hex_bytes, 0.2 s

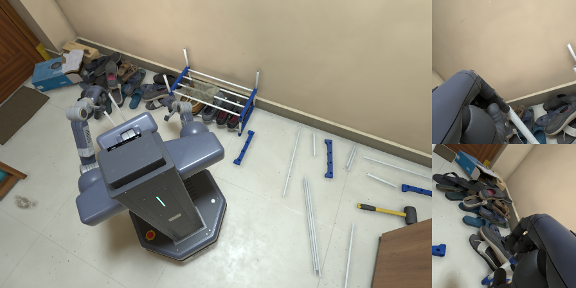R -363 1237 925, -24 94 24, -67 -34 66, 18, tips 17 24 107, 17 70 108, 6 43 74, -10 41 66, -21 39 59. L -630 1013 856, 11 86 49, -3 50 -87, 0, tips 21 -44 80, 15 -63 128, 6 -43 74, -10 -41 66, -22 -38 60. Base. Camera 1586, -5 88 48, 100 5 0

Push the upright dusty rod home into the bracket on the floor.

800800800800800800D11800800800800800800800800800800800800800800800800800800800800800FFF8008008008208577D4800800800800800800800800800800800800
